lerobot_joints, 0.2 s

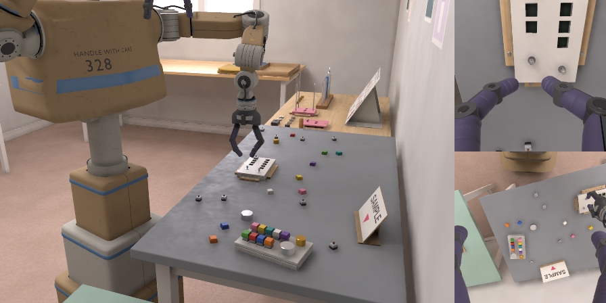R joints 149 -17 -132 52 70 104 -152, 283 28 1356, 0 0 -100, 0 100 0, 126, tips 0 -74 146, 0 74 147. L joints 92 41 -113 110 -69 -7 -3, 342 287 921, 0 1 -100, 95 32 0, 23, tips 0 20 146, 0 -20 147. Torso joints 593. Base. Camera 1039 -750 1378, -56 75 -34, 80 60 -1
{"right_j1.pos": 149.1, "right_j2.pos": -17.0, "right_j3.pos": -131.8, "right_j4.pos": 52.2, "right_j5.pos": 69.6, "right_j6.pos": 103.6, "right_j7.pos": -151.8, "right_grip.pos": 100, "right_thumb_x.pos": 0.0, "right_thumb_y.pos": -74.4, "right_thumb_z.pos": 146.1, "right_index_x.pos": 0.0, "right_index_y.pos": 73.6, "right_index_z.pos": 146.7, "left_j1.pos": 91.8, "left_j2.pos": 40.6, "left_j3.pos": -113.3, "left_j4.pos": 110.0, "left_j5.pos": -68.8, "left_j6.pos": -6.8, "left_j7.pos": -3.4, "left_grip.pos": 18, "left_thumb_x.pos": 0.0, "left_thumb_y.pos": 19.9, "left_thumb_z.pos": 145.7, "left_index_x.pos": 0.0, "left_index_y.pos": -19.7, "left_index_z.pos": 147.2, "t1.pos": 592.8, "forward.pos": 0.0, "left.pos": 0.0, "turn_left.pos": 0.0}

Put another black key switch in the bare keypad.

{"right_j1.pos": 149.1, "right_j2.pos": -16.8, "right_j3.pos": -131.0, "right_j4.pos": 52.0, "right_j5.pos": 68.5, "right_j6.pos": 104.3, "right_j7.pos": -152.3, "right_grip.pos": 100, "right_thumb_x.pos": 0.0, "right_thumb_y.pos": -74.4, "right_thumb_z.pos": 146.1, "right_index_x.pos": 0.0, "right_index_y.pos": 73.6, "right_index_z.pos": 146.8, "left_j1.pos": 91.8, "left_j2.pos": 28.3, "left_j3.pos": -112.4, "left_j4.pos": 104.4, "left_j5.pos": -68.9, "left_j6.pos": -4.3, "left_j7.pos": 4.7, "left_grip.pos": 18, "left_thumb_x.pos": 0.0, "left_thumb_y.pos": 19.9, "left_thumb_z.pos": 145.7, "left_index_x.pos": 0.0, "left_index_y.pos": -19.4, "left_index_z.pos": 147.1, "t1.pos": 590.2, "forward.pos": 0.0, "left.pos": 0.0, "turn_left.pos": 0.0}
